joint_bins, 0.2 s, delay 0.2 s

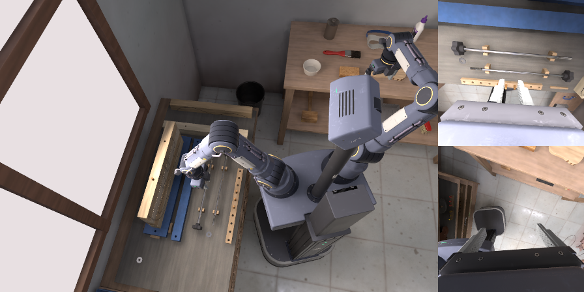R joints 9 -1 -4 98 -20 79 -10, 355 -371 400, 0 0 -100, 0 -100 0, 110. L joints 51 10 -23 119 -4 44 -2, 139 474 180, -8 -19 -98, 92 -38 0, 28. Torso joints 595. Base. Camera -368 391 1517, 46 -1 -89, -20 -98 -9

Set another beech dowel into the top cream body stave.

128 128 128 128 128 128 128 255 129 140 130 155 131 90 129 66 128 128 128 128
